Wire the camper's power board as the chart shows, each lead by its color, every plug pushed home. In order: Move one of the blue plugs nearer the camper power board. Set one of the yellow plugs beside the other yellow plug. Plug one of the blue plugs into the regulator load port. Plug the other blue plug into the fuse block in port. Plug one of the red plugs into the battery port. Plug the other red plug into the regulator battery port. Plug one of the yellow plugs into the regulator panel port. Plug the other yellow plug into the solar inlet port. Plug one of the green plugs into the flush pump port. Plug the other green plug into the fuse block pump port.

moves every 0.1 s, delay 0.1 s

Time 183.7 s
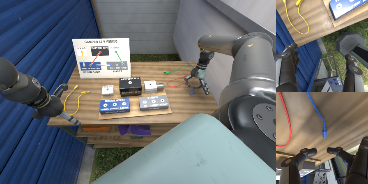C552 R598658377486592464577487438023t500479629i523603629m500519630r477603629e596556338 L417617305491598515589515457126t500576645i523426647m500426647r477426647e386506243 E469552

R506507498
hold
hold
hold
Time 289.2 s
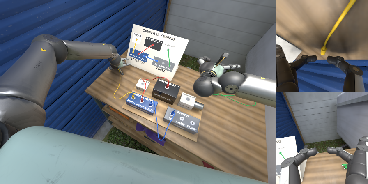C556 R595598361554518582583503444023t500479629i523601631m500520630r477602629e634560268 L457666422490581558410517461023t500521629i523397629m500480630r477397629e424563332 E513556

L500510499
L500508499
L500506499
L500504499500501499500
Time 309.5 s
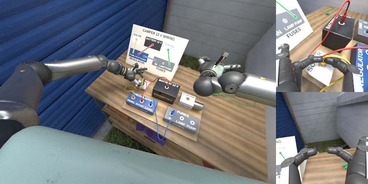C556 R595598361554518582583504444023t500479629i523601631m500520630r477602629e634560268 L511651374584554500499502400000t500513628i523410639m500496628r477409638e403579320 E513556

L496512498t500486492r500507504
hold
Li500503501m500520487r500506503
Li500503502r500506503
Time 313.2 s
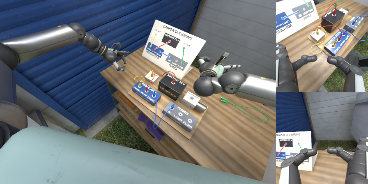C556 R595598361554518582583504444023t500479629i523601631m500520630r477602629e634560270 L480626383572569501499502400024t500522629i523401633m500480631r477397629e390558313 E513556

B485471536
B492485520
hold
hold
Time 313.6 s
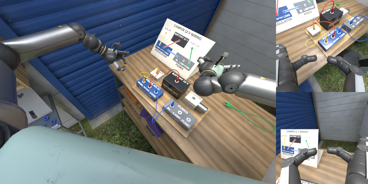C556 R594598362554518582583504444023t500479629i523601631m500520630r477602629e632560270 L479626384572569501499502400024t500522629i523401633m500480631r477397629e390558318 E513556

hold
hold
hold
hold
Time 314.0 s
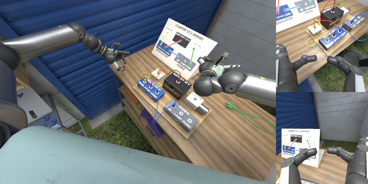C556 R595598361554518582583503444023t500479629i523601631m500520630r477602629e634560267 L480626383572569500498502400024t500522629i523401633m500480631r477397629e391558316 E513556

hold
hold
hold
hold
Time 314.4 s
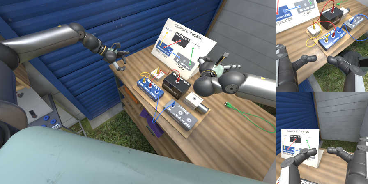C556 R595598361554518582583504444023t500479629i523601631m500520630r477602629e634560268 L480626383572569500499502400024t500522629i523401633m500480631r477397629e390558316 E513556

E493500
E473498
E441496
E408493
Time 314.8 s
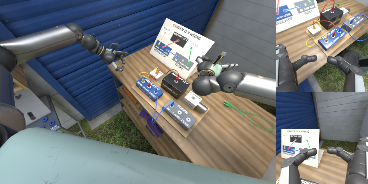C556 R587598366549518585586503449023t500479629i523601631m500520630r477602629e631560276 L471626381572569505505502400024t500522629i523401633m500480631r477397629e386558310 E509556

E381491
E367490
E368490
E383491
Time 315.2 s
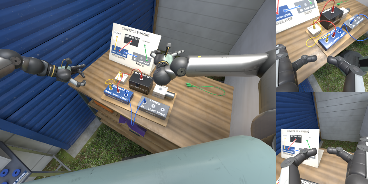C554 R524599389510518598599503490023t500479629i523601631m500520630r477602629e602560325 L412627355564569534545502411024t500522629i523401633m500480631r477397629e364559254 E485554

E411493
E448496
hold
hold
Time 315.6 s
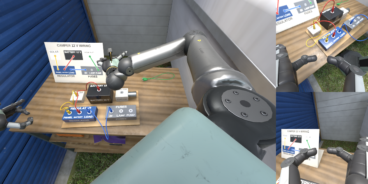C552 R454599383467518593594503533023t500479629i523601631m500520630r477602629e552561359 L367627304543569558579502439024t500522629i523401633m500480631r477397629e367559193 E459552

hold
hold
hold
hold
R500505508496502503500
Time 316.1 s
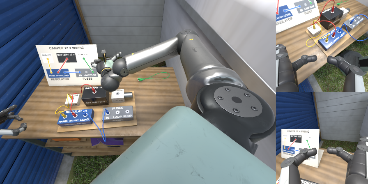C552 R451599382465518592594503535023t500479629i523601631m500520630r477602629e550561360 L366627302542569559580502440024t500522629i523401633m500480631r477397629e368559191 E459552

R498510516491503505500
R498513520489504506500
R498512520489505507500
R498511519490505507500
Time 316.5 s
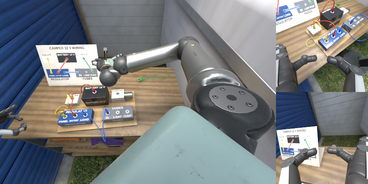C552 R450605390469529591595516527023t500479629i523601631m500520630r477602629e553571358 L366627302542569559580502440024t500522629i523401633m500480631r477397629e368559191 E459552

R499510518491505506500
R500509515491504506500
R501509513491504506500
R502507512492504506500
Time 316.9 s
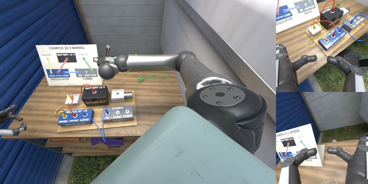C552 R449610398473540588595528517023t500479629i523601631m500520630r477602629e554585353 L366627302542569559580502440024t500522629i523401633m500480631r477397629e368559191 E459552

R503507511492504506500
R504507511491504506500
R504507510490504506500
R506507510490505506500
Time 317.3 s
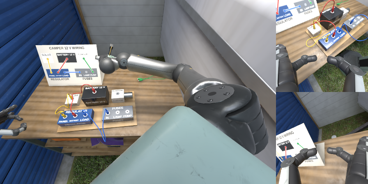C552 R450614403474550583592538506023t500479629i523601631m500520630r477602629e553598347 L366627302542569559580502440024t500522629i523401633m500480631r477397629e368559191 E459552

R507506509490505507500
R507506509489505507500
R508507508488506507500
R509507508488507507500
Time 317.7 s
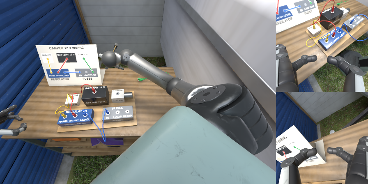C552 R453618406475559576589546494023t500479629i523601631m500520630r477602629e548608340 L366627302542569559580502440024t500522629i523401633m500480631r477397629e368559191 E459552

R511507508487507508500
R513508509486508509500e468514483
R514510509485509509500e465508486
R517511510484511510500
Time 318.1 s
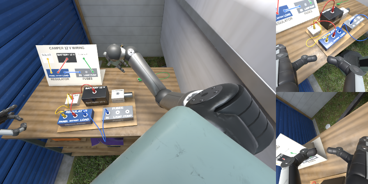C552 R457622410475571566581553474023t500479629i523601631m500520630r477602629e536619330 L366627302542569559580502440024t500522629i523401633m500480631r477397629e368560191 E459552

R518513510483512511500
R522515511481514512500
R526518511479516512500
R530521510478519513500
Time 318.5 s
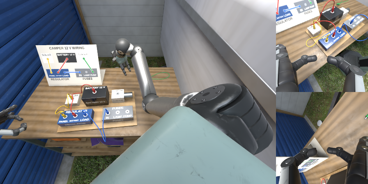C552 R465629415472583549563554445023t500479629i523601631m500520630r477602629e518620323 L366628302542569559580502440024t500522629i523401633m500480631r477397629e368559191 E459552

R534523510477521514500
R537526509476522514500
R538527507475521514500
R538528504475520514500
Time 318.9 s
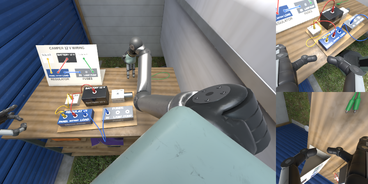C552 R482642419464590523526534410023t500479629i523601631m500520630r477602629e507613325 L366627302542569559580502440024t500522629i523401633m500480631r477397629e368559191 E459552

R535527501476517513500
R535528499476515512500
R534527498476514511500
R531525497477512510500
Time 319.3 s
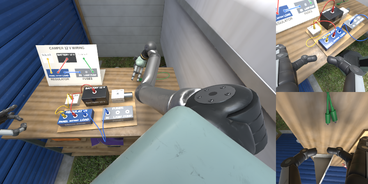C552 R494653419451587503502504400023t500479629i523601631m500520630r477602629e510609331 L366627302542569559580502440024t500522629i523401633m500480631r477397629e368559191 E459552

R527521497480510508500
R520515497485507506500
R514510498490505504500
R507504498495503501500
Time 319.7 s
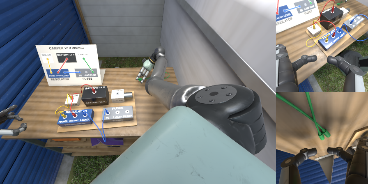C552 R504662417441580487490476403023t500479629i523601631m500520630r477602629e522606339 L366627302542569559580502440024t500522629i523401633m500480631r477397629e368559190 E459552

hold
hold
hold
hold
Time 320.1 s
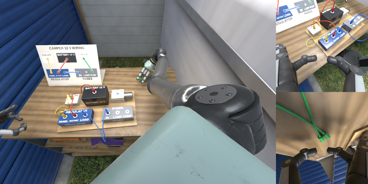C552 R505662417441579486488474404023t500479629i523601631m500520630r477602629e524605340 L366627302542569559580502440024t500522629i523401633m500480631r477397629e368559191 E459552

R500506500501499500500
R499513500501498500500
R498514500
R498512500
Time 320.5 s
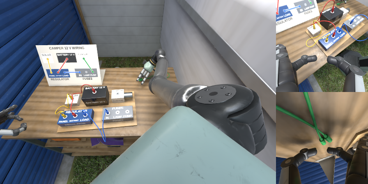C552 R505666418441579485490474404023t500479629i523601631m500520630r477602629e526606341 L366627302542569559580502440024t500522629i523401633m500480631r477397629e368559191 E459552

R498511499
R499509500
R499505502
R499502503
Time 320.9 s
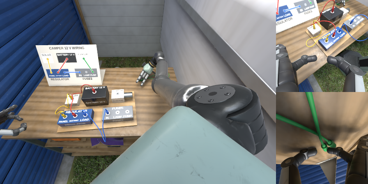C552 R504671419441579485490475404022t500480628i523601631m500520630r477602629e531605342 L366627302542569559580502440024t500522629i523401633m500480631r477397629e368560191 E459552

R499502504500500501500
R500503504
R500504503t500497502
R500504501
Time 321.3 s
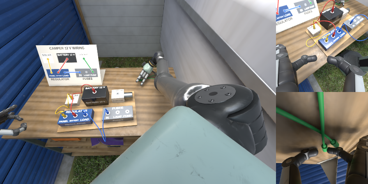C552 R503672421441579486490475404020t500483627i523601631m500520630r477602629e533603345 L366627302542569559580502440024t500522629i523401633m500480631r477397629e368560192 E459552

R500504500499500500500t500494503
Rt500493503
Rt500493504
Rt500492504
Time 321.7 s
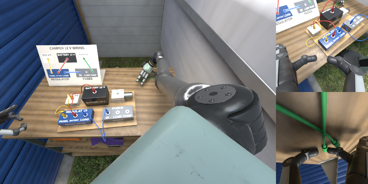C552 R504672422441580486490476403020t500482627i523601631m500520630r477602629e534603345 L366628303542569559580502440024t500522629i523401633m500480631r477397629e368560192 E459552

Rt500492504m500499501
Rt500491504
hold
Rt500491503
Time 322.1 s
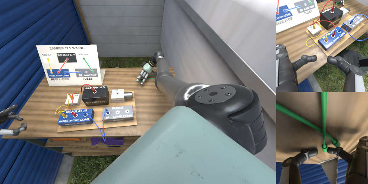C552 R504672422441580487490476403021t500481628i523601631m500520631r477602629e534603345 L366628303542569559580502440024t500522629i523401633m500480631r477397629e368560192 E459552

Rt500491503m500499500
R500503498t500500502i500502498
R500502498t500504501
Rt500505501
R499501497t500505500
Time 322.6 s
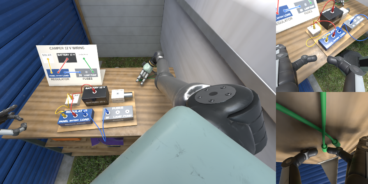C552 R504671422441580487490476403021t500481629i523600631m500519631r477602629e534603345 L366628302542569559580502440024t500522629i523401633m500480631r477397629e368560192 E459552

hold
Rt500503500
Rt500503500
Rt500503500
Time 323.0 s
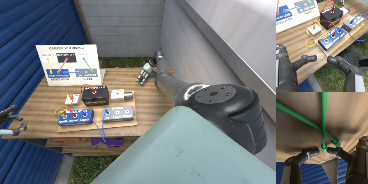C552 R504671422441580486490476404016t500485629i523600632m500519631r477602629e534602344 L366627302542569559580502440024t500522629i523401633m500480631r477397629e368559191 E459552

Rt500503500
Rt500503500
Rt500503500
Rt500503500
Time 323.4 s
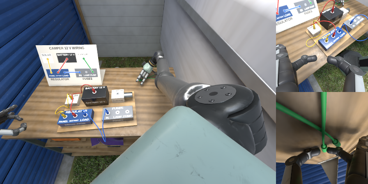C552 R504671421441579486490475404014t500487629i523600632m500519631r477602629e534602344 L366627302542569559580502440024t500522629i523401633m500480631r477397629e368559191 E459552

Rt500503500
R500500497t500503500
Rt500503500
hold
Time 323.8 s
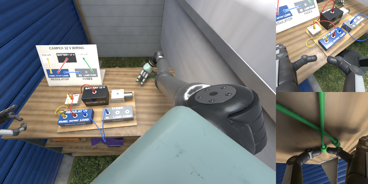C552 R504672421441579486490475404011t500490629i523600632m500519631r477602629e534602344 L366627302542569559580502440024t500522629i523401633m500480631r477397629e368559191 E459552

Rt500503500
Rt500499499m500496498
R499500497t500504496i500500499m500487493r500496503
R500501497t500509492i500497502m500479487r500494505
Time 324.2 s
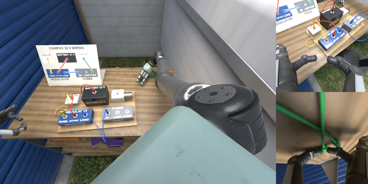C552 R504672421441579485490475404009t500492629i523600632m500519631r477602629e534602344 L366627302542569559580502440024t500522629i523401633m500480631r477397629e368559191 E459552

R500501498t500512491i500495504m500477486r500494505
Ri500495504r500494505
Ri500496503r500494505
Rr500493505
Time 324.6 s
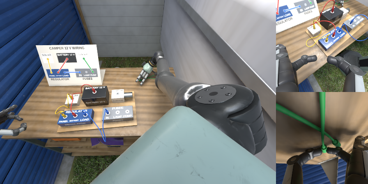C552 R503672421441579486490475404009t500492628i523592638m500518630r477596634e534602345 L366627302542569559580502440024t500522629i523401633m500480631r477397629e368560191 E459552

Ri500498501r500493504
Ri500498501r500494504
Rr500494504
Ri500508494r500511492
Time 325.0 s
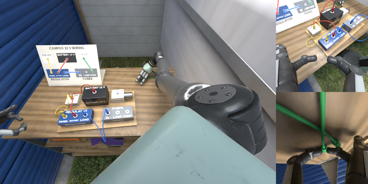C552 R503672421441579486490475404009t500492628i523589640m500518630r477588640e534602345 L366627302542569559580502440024t500522629i523401633m500480631r477397629e368560191 E459552

Ri500510492r500511492
Ri500510492r500510493
Ri500510492r500510492
hold
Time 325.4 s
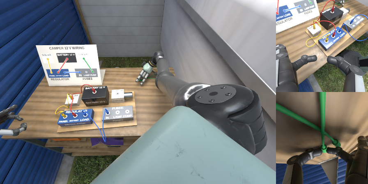C552 R503672421441579486490475404009t500492628i523598633m500518630r477598633e534602345 L366627302542569559580502440024t500522629i523401633m500480631r477397629e368560191 E459552

hold
Rr500503497
hold
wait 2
R500494498
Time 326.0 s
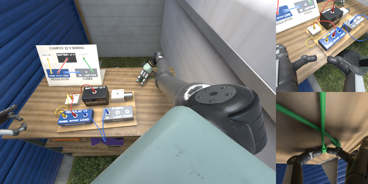C552 R503672421441579486490475404009t500492628i523604628m500518630r477602629e534602345 L366627302542569559580502440024t500522629i523401633m500480631r477397629e368560191 E459552

R500487498500500500500e498499501
R500478498502500499500
R500473498504500498500
R499475498508499495500
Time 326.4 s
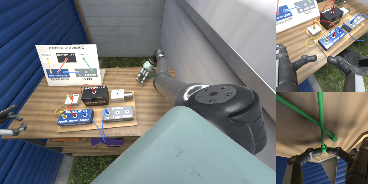C552 R503665421442580487489477403009t500491628i523604628m500518631r477602629e531603343 L366627302542569559580502440024t500522629i523401633m500480631r477397629e368559190 E459552

R499480499511499492500
R499484499513499490500
R499486499515498489500
R499486499517498488500
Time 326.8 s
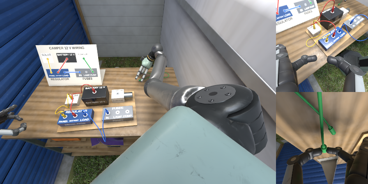C552 R503657422455589504490499401009t500491628i523604628m500518631r477602629e519609335 L366627302542569559580502440024t500522629i523401633m500480631r477397629e368559191 E459552

R499486499518497487500
R498486498518495487500
R496486497518493487500
R495485495519490486500
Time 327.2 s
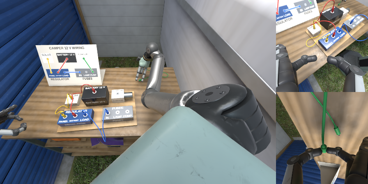C552 R502651422472592527500528404009t500491628i523604628m500518631r477602629e518618325 L366627302542569559580502440024t500522629i523401633m500480631r477397629e368559191 E459552

R493485492520486484500
R490484489521481482500
R488484486522476481500
R486485483520475480500
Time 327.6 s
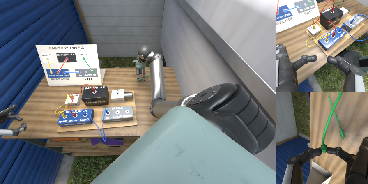C552 R498644418485585551536552423009t500491628i523604628m500518631r477602629e534627318 L366627302542569559580502440024t500522629i523401633m500480631r477397629e368559191 E459552

R485486480518476479500
R482485477516477479500
R481485473514480481500
R477483467513483482500
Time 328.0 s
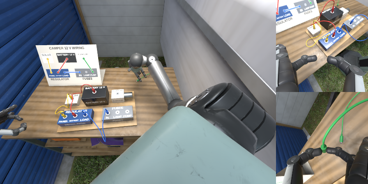C552 R489638408490574567574550456009t500491628i523604628m500518631r477602629e555625321 L366627302542569559580502440024t500522629i523401633m500480631r477397629e368559191 E459552

R474483462511486482500
R471484457510487483500e493500502
R470488455508486485500e490503499
R471495453507482484500e491501500
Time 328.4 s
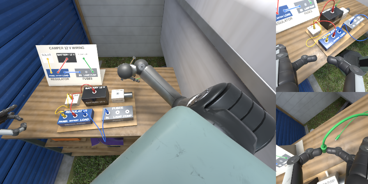C552 R479632392492566575591536478009t500491628i523604628m500518631r477603629e556624322 L366627302542569559580502440024t500522629i523401633m500480631r477397629e368559191 E459552

R473501455507478484500e498496506
R476508460507476485500
R481512466507477486500
R489512477506484489500
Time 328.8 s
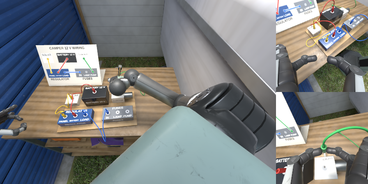C552 R466634372480559578598511516009t500491628i523604628m500518631r477603629e556620327 L366627302542569559580502440024t500522629i523401633m500480631r477397629e368559191 E459552

R494510487504491493500
R497509493503496496500
R500507495503498497500e499488513
R501504497502499498500e499491510
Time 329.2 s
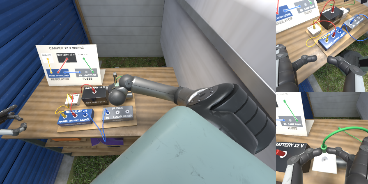C552 R464639367478556580597502526009t500491628i523604628m500518631r477603629e556614333 L366627302542569559580502440024t500522629i523401633m500480631r477397629e368559191 E459552

R502503498501499499500
R501502498501500499500
R501501499
hold
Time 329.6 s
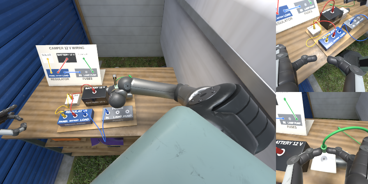C552 R464640367478555581597500526009t500491628i523604628m500518631r477603629e556613335 L366627302542569559580502440024t500522629i523401633m500480631r477397629e368559191 E459552

hold
hold
hold
hold
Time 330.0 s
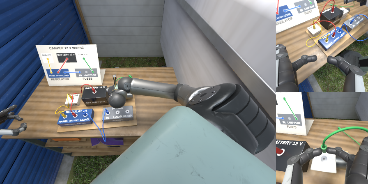C552 R464640367478555581597500526009t500491628i523604628m500518631r477603629e556613335 L366627302542569559580502440024t500522629i523401633m500480631r477397629e368559191 E459552

hold
hold
hold
R500507493499500499500
R500515488497500498500
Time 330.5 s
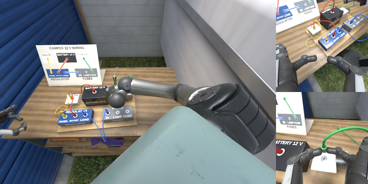C552 R464641366479555580597500526009t500491628i523604628m500518631r477603629e555614334 L366627302542569559580502440024t500522629i523401633m500480631r477397629e368559191 E459552

R501517491
R501514496
R501511499
R501508499e498489510
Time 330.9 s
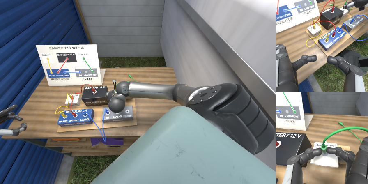C552 R464648363479557579597499526009t500491628i523604628m500518631r477603629e554613336 L366627302542569559580502440024t500522629i523401633m500480631r477397629e368559191 E459552

R501508499499500500500e499488511
R501507499
R502504500
hold
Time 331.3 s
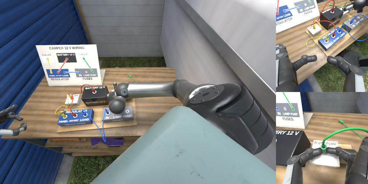C552 R464651364480557579597499526009t500491628i523604628m500518631r477603629e554609339 L366627302542569559580502440024t500522629i523401633m500480631r477397629e368559191 E459552

R501501499
hold
hold
R501503498
R501506498
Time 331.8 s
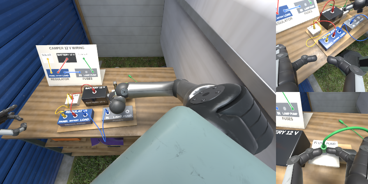C552 R465651364480558579597499526008t500491628i523604628m500518631r477603629e554609339 L366627302542569559580502440024t500522629i523401633m500480631r477397629e368560191 E459552

R501509498
R500510498
R500510499
R501510499
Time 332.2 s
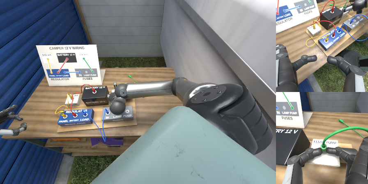C552 R464653364480557580597499525009t500491628i523604628m500518630r477603629e552607342 L366627303542569559580502440024t500522629i523401633m500480631r477397629e368560192 E459552

Ri500501499r500505495
Rr500504495
hold
Rr500502498
